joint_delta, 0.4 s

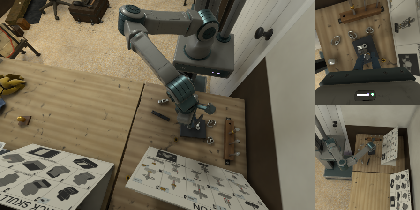R joints 62 72 93 110 120 -68 -35, 541 13 934, 8 36 -93, 98 -18 1, 22. Torso joints 476. Base. Camera 760 -78 1526, -40 -11 -91, -21 98 -2

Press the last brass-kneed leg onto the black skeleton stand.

R532475542506530477523500 T501 B500500500
